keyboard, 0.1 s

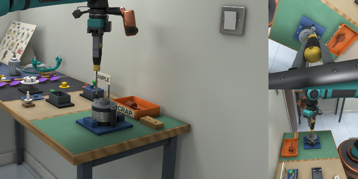R -123 186 1212, 0 100 0, 15 0 99, 31. Camera 442, 1 25 97, 100 -4 0

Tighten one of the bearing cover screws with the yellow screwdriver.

> q12 x9
